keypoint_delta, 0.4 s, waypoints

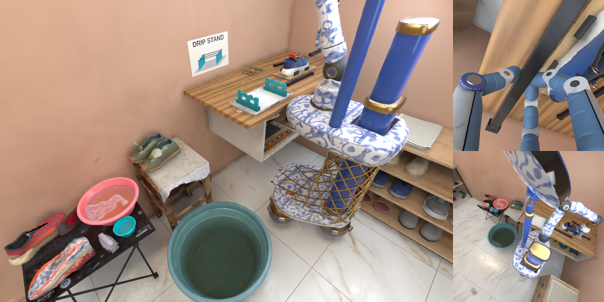R 552 390 1384, 1 100 2, -65 -1 76, 9, tips 0 -19 146, 6 7 143, -5 8 144. Base. Camera 1409, -3 64 77, 100 5 0

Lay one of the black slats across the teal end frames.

R367501419493501504504501490t501522488i485487488m518485485
